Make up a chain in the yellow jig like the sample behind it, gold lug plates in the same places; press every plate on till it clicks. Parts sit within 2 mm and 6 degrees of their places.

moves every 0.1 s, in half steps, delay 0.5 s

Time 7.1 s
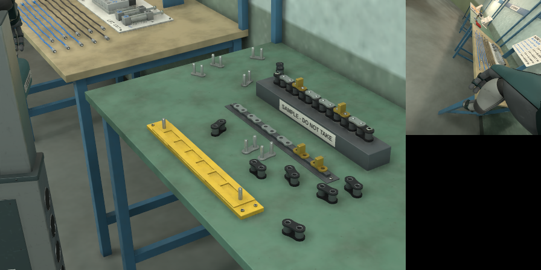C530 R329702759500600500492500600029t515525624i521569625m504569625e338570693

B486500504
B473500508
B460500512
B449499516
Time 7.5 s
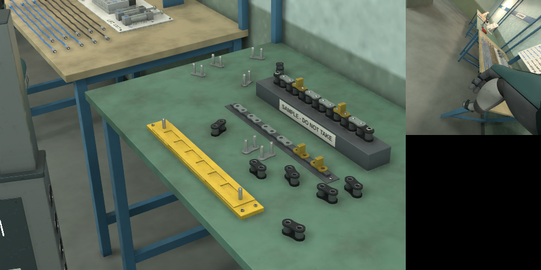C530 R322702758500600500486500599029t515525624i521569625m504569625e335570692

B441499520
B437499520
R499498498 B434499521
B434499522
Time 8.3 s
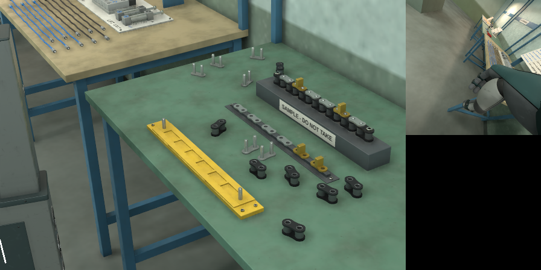C530 R321702726500600500480500598029t515525624i521569625m504569625e338570664

B476500507
B489500502
B497500496
B501500488
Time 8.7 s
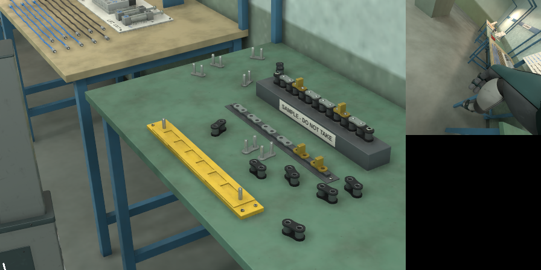C530 R321702699500600500474500597029t515525624i521569625m504569625e342570638

B501500478
B500500469
B500500459
B500500451
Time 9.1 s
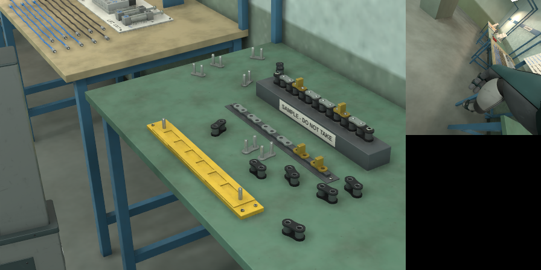C530 R322702690500600500472500596029t515525624i521569625m504569625e344570627

R502500501 B500500443
B500500437
B500500430
B500500425
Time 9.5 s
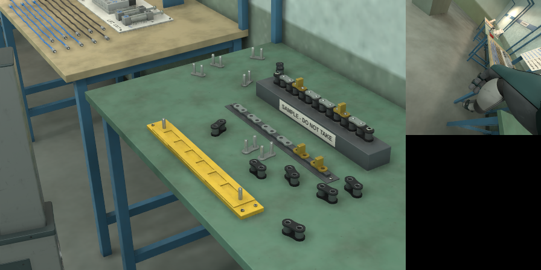C530 R329702693500600500479500598029t515525624i521569625m504569625e347570628

B500500421
B500500417
R502500499 B500500416
B500500414
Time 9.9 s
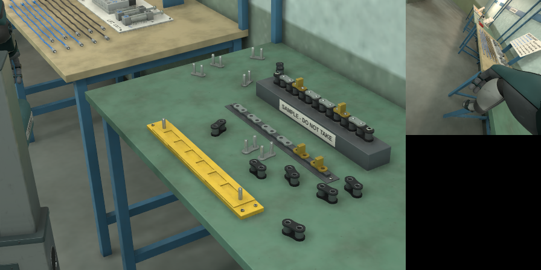C530 R352702696500600500498500600029t515525624i521569625m504569625e357570629

B500500414
B500500415
B500500418
B500500421
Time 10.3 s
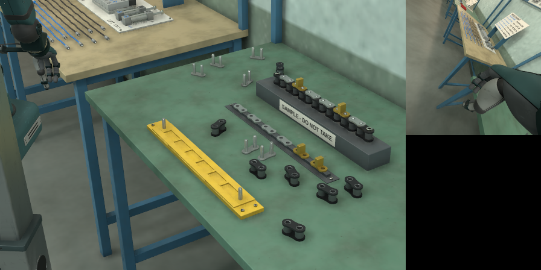C530 R379702695500600500522500598029t515525624i521569625m504569625e368570628

B500500425
B500500430
R500500500 B500500437
B500500445
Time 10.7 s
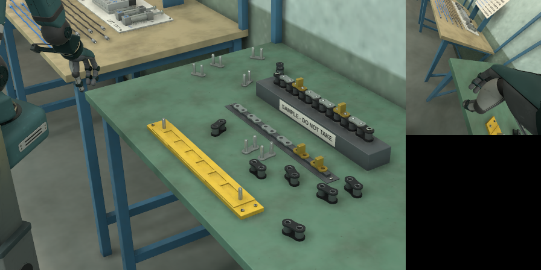C530 R403702687500600500542500591029t515525624i521569625m504569625e377570626

B500500452
B500500460
R500500500 B500500470
B500500480
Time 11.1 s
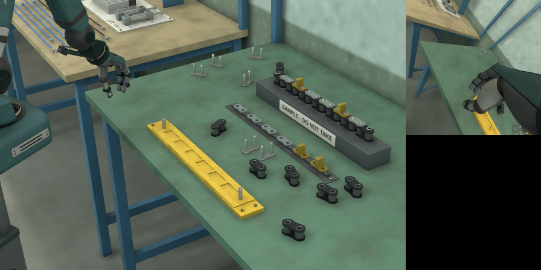C530 R427702674500600500562500579029t515525624i521569625m504569625e388570619

R498500501 B500500489
hold
hold
hold
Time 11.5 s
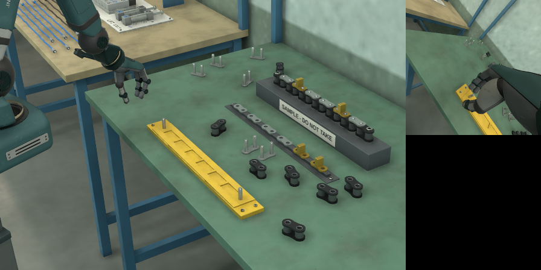C530 R438702665500600500571500571029t515525624i521569625m504569625e393570615

R506502507t501489500i500510500m500510500 B500500500
R514504515
R529506530501500498500m500508500
R543508544503500497500
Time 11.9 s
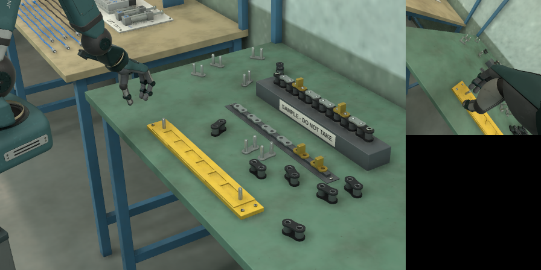C530 R439702664500600500572500569029t515525624i521569625m504569625e393570615

R556512560503498497500t500499500
R567516571505498495500
R572516576
R575516577505500495500
R573516580507500494500
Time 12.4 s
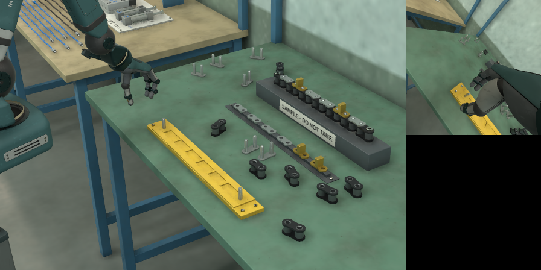C530 R443703668501600500572499569049t515515624i521579625m504579625e397573618

R573516580507500494500
R575516579505500495500
R575514577505500495500
R575516577507500494500
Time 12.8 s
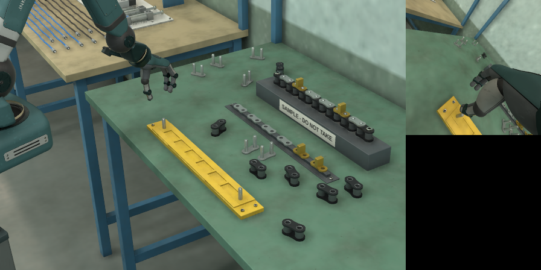C530 R457706683503600503571496570050t515514624i521579625m504579625e406581628

R575516577507500494500
R575516577507500494500
R572514574507498494500
R561512564505498495500
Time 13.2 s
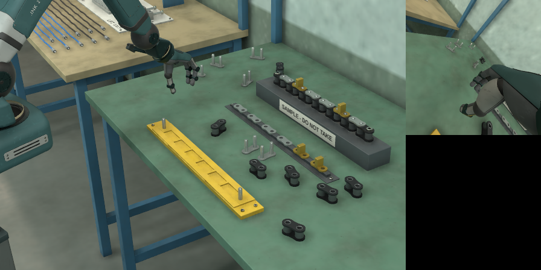C530 R473710699506600506571492570050t515514624i521579625m504579625e414592636

R551510552505500495500
R537506538
R523504523503500497500
R511502509
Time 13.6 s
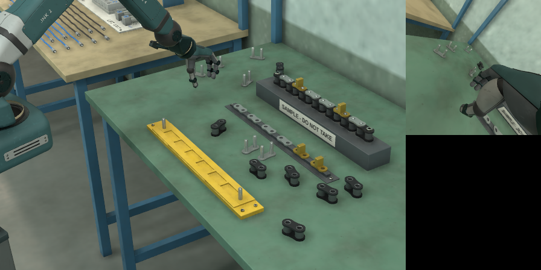C530 R488713715509599509570487570050t515514624i521579625m504579625e421606643

hold
hold
R500498500
hold
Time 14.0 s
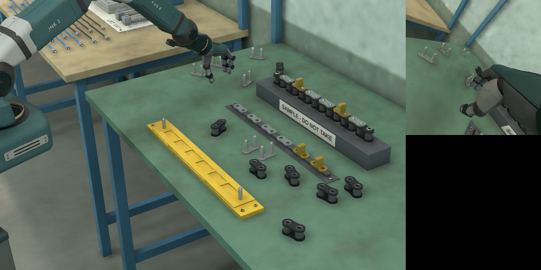C530 R497715725511599511570484570050t515514624i521579625m504579625e424614646

hold
R500500500 B504500500
B516500500
B532500500
B546500500
B553500500
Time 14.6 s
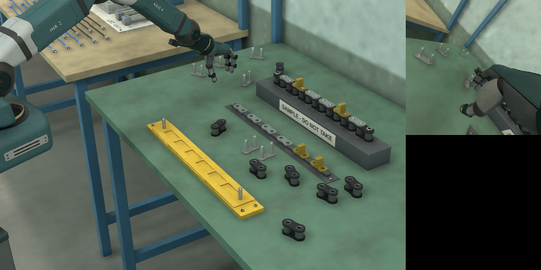C530 R498715726512599512570483570050t515514624i521579625m504579625e425616647

B553500500
B545500499
B532500499
B516500500
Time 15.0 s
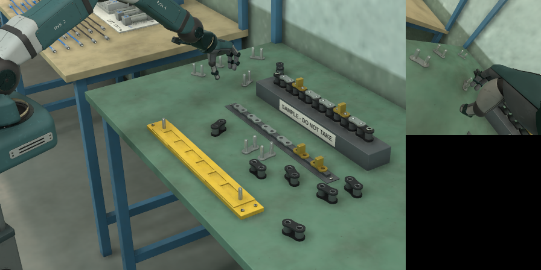C530 R502715730512598512570483570050t515514624i521579625m504579625e429616651

hold
hold
hold
hold
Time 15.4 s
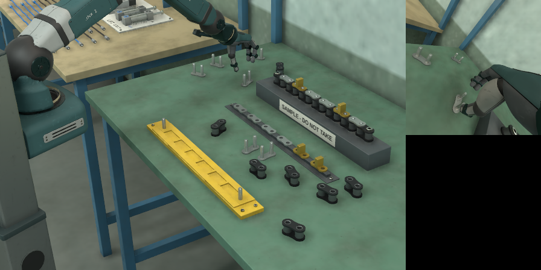C530 R518716746512599512570483570050t515514624i521579625m504579625e443616666

hold
hold
R496506499
R494512502
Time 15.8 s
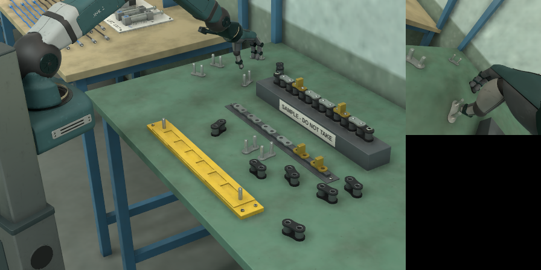C530 R520715748512599512570483570050t515514624i521579625m504579625e446616669

R492516502
R492514500500498500500
R494510500
hold
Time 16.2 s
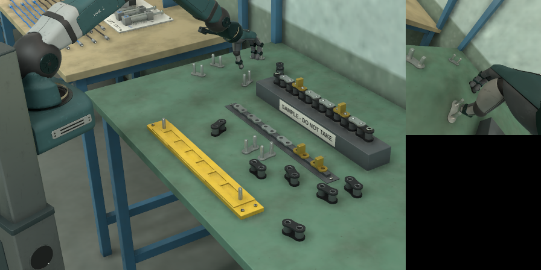C530 R520715748512599512570483570050t515514624i521579625m504579625e446616669

R498500501
hold
R500500500
R500508500
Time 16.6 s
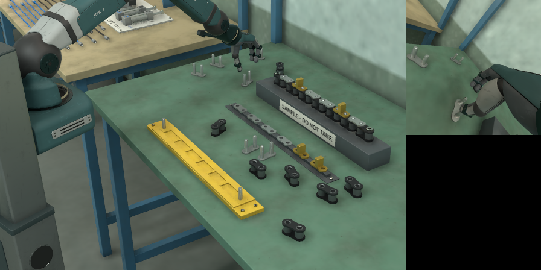C530 R519718749512599512569483570050t515514624i521579625m504579625e446617670

R498516499
R498530499
R498540501
R500540500
R502532499
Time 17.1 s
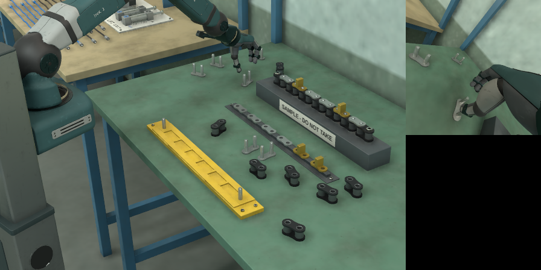C530 R518718749512599512569483570050t515514624i521579625m504579625e446617670

R505518497
R512506497500502500500
R520500490500504500500
R527500484500504500500
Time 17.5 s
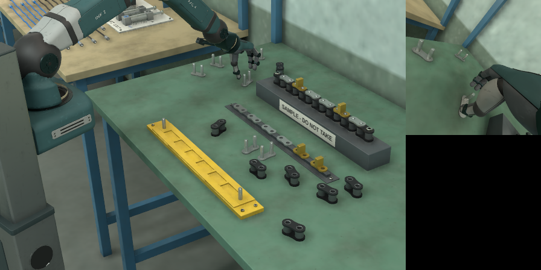C530 R518725749512599512569483570050t515514624i521579625m504579625e447621671

R531500485500504500500
R534500489500504500500
R534500495500504500500
R535498499502504499500
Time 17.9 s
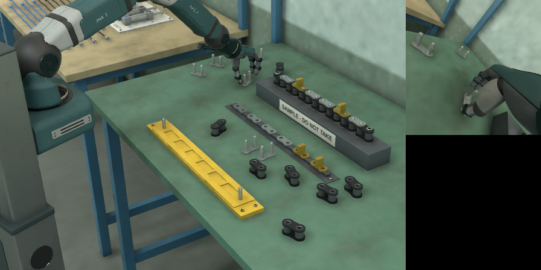C530 R519728748512599512570483570050t515514624i521579625m504579625e448624672

R534500503
R531500506500502500500
R519500503
hold
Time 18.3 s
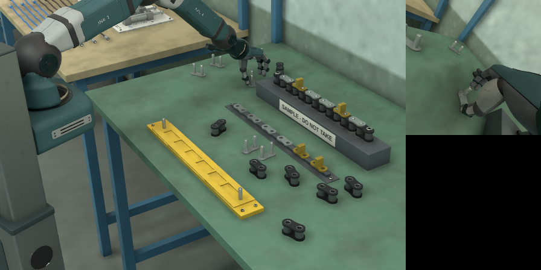C530 R526728746512599511572483568050t515514624i521579625m504579625e450626670

R496500499
R491500498t500506500i500494500m500494500
R490500494497500503500t500504500i500498500m500499500
R494498491492500508500t501517498i500490499m500495499
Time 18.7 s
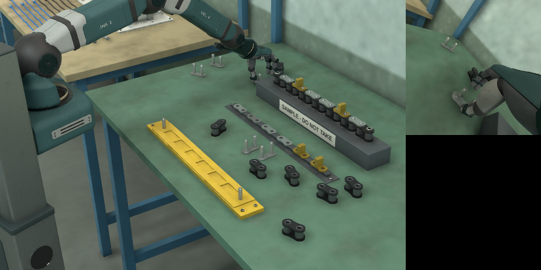C530 R533728746512599511573483566050t515514624i521579625m504579625e453633670

R494498487487500514500t500504500i500495500m500495500
R494500485486502516500t499503500i500495500m500495500
R495500489487502514500t499501501i500496501m500496501
R496500493492500508500t499500500i500499500m500498500
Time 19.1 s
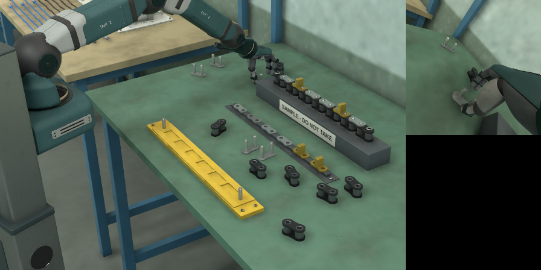C530 R532728746512599511573483566045t515517624i521576626m504576625e453632670

R499500496t501516496i500489497m500494498
R499500498499500502500t500501500i500498500m500499500
Rt501511497i500492498m500496499
Rt500494502i500504501m500500501
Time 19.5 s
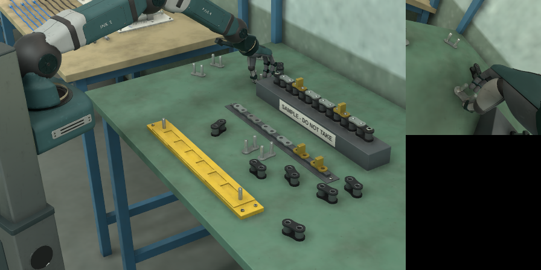C530 R530728743503600503575496566032t515524624i521570625m504571625e453632669

Rt500500502i500497501m500496501
R501502498t499499502i500499501
R503504497t500504500i500496500m500495500
R503504497t500506500i500494500m500494500
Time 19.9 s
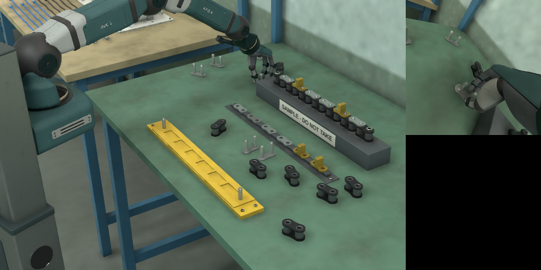C530 R530728742500600500575500566020t515531623i521564625m504568625e453633669

Rt500505500m500494500
Rt500505500i500495500m500494500
Rt500505500i500494500m500494500
R500500500t500500499i500499500m500494500
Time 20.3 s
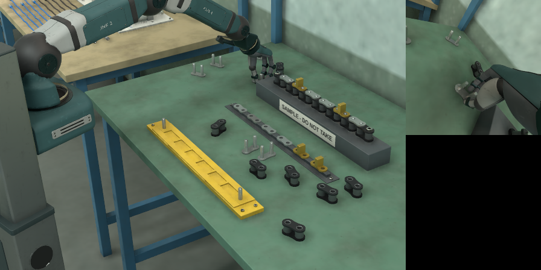C530 R530729742500600500575500566017t515531625i521561625m504564626e453633669

Rt500502499i500498499m500497499
R500500500500500500500t500507498i499496498m500499499
R500500500m500501499
hold
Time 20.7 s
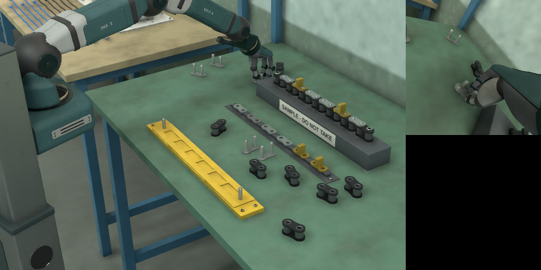C530 R530729742500600500575500566005t515537625i521556626m504557626e453633669

Rt501505499i500496499m500499499
R500496500m500498499
R500490500
R500478500
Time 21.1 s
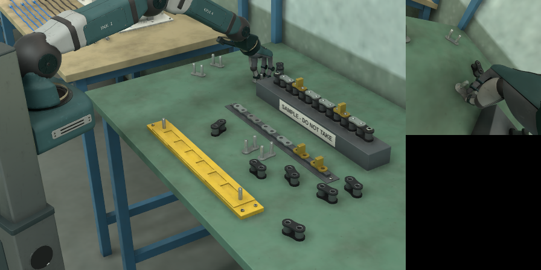C530 R530729742500600500575500566003t515538625i521555626m504555626e453633669

R499470498
R499476498
Rt501505498
Rt501506498i499496498
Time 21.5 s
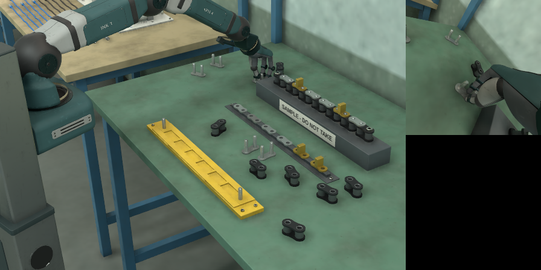C530 R530728742500600500575500566002t515538625i521555626m504555625e453633669

hold
R498498501
R494494493
R488488485
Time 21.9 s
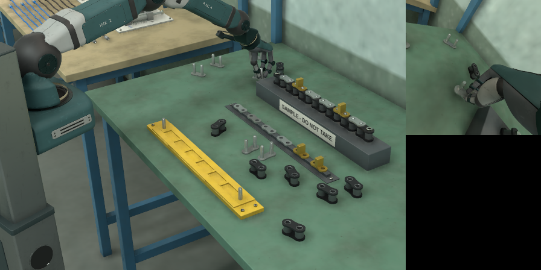C530 R530724742500600500575500566002t515538625i521555626m504555625e453629669

R475478468
R462470450498500501500
R447462434497500503500
R438460424495500503500
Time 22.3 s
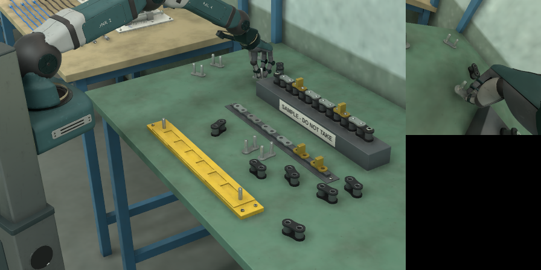C530 R530724742500600500575500566002t515538624i521555625m504555625e453629669

R433468414
R430480411495500503500
R428488410495500503500
R428490410495502503500
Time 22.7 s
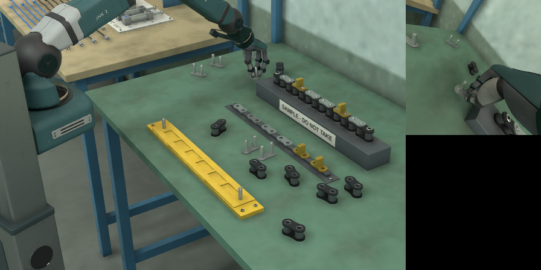C530 R524719734500600499575500566002t515538624i521555625m504555625e451618666

R429490407495502503500
R430488409495502503500
R430490411495502503500
R431490413495502503500
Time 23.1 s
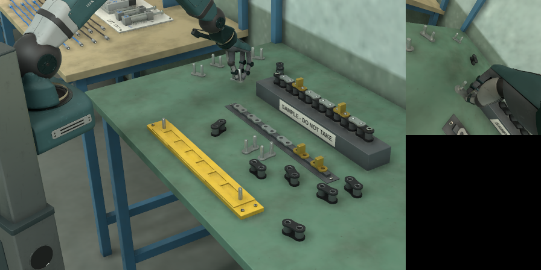C530 R508713714499600496575503566002t515538624i521555625m504555625e442596656

R439492421495502503500
R449492435495502503500
R465494454
R480496470
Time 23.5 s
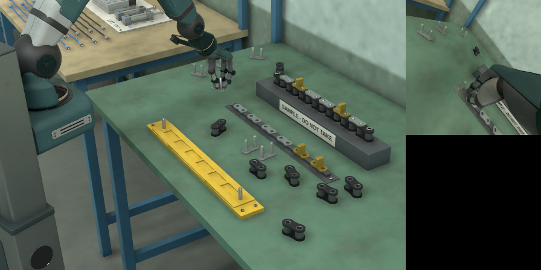C530 R495711698498600494576506565002t515538624i521555625m504555625e437587650

R492500486
hold
R500500500
hold
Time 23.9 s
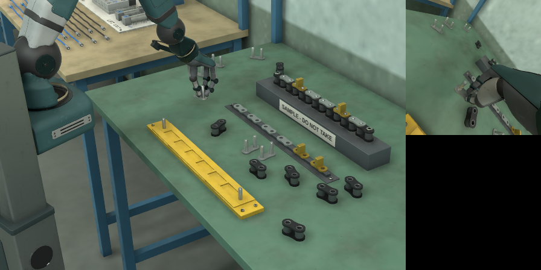C530 R483710683496600491577508563002t515538624i521555625m504555625e430578642

B499500500
B491500500
Rt500505498 B476500500
B460500500
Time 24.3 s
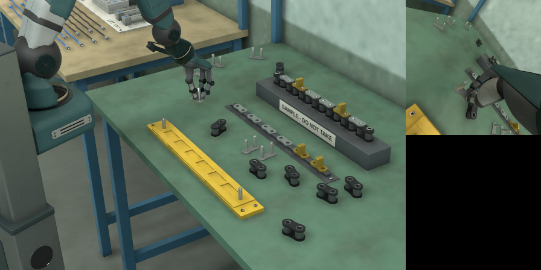C530 R481710680496599490577509563002t515538624i521555625m504555625e429577640

B450500500
B447500500
B451500500
B463500500
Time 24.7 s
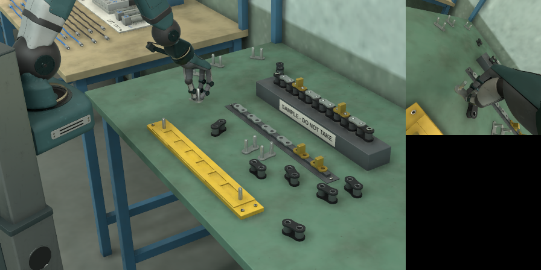C530 R479710678496599490577510563002t515538624i521555625m504555625e426577637

B479500500
hold
hold
R502500501
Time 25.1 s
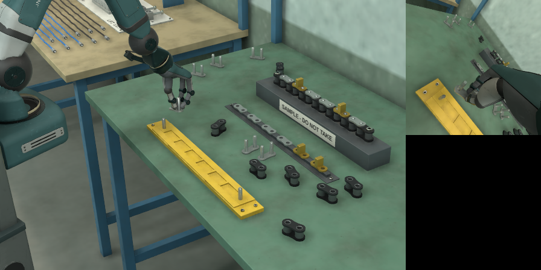C530 R463709662496599490577509563002t515538624i521555625m504555625e411577622

hold
hold
hold
R500502500500500500500
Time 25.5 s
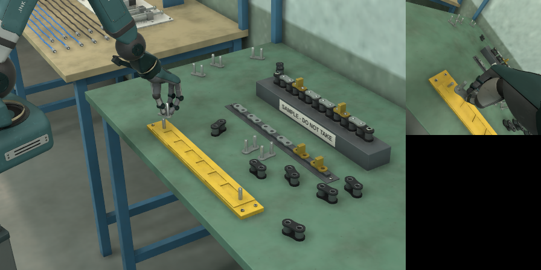C530 R460710659496599490577509563002t515538624i521555625m504555625e408577618

R501506498
R505512495500502500500
R509526494
R512538491500504500500
